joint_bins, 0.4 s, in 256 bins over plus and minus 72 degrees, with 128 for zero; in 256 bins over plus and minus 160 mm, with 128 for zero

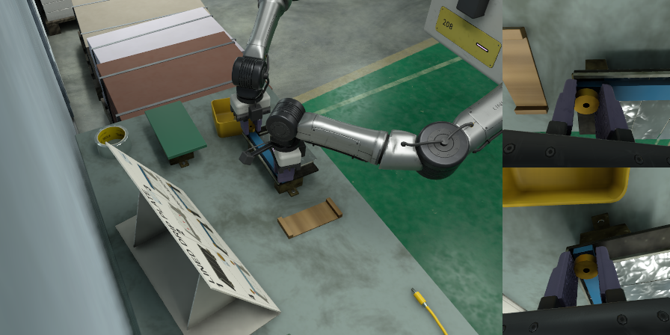R joints 90 23 -113 71 -82 69 -39, 625 -151 944, 0 0 -100, -100 6 0, 24. L joints 68 9 -71 63 -116 93 38, 624 38 940, -1 0 -100, -20 -98 0, 24. Torso joints 387. Base. Camera 1030 737 1806, -29 -63 -72, -90 43 -1

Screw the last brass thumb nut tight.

129 128 126 128 130 127 207 0 131 129 122 128 133 125 50 0 127 128 128 128
